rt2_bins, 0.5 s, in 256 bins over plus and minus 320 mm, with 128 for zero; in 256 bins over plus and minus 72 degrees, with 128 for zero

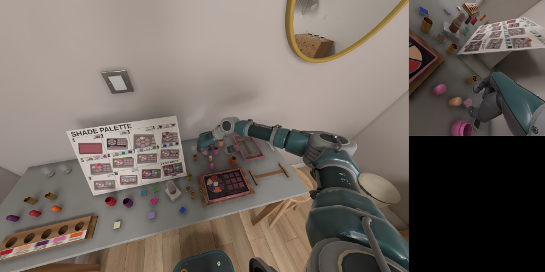R 571 -121 47, 22 0 -98, 7 100 1, 21, tips 15 22 125, 15 72 126, 7 43 74, -10 40 66, -21 39 60. Base. Camera 133 -21 628, 68 -15 -72, -22 -98 0

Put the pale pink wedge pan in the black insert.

0 129 128 125 128 128 127 198 128 128 128 128 128 128 128 128 128 128 128 128 128 128 128 128 128 128
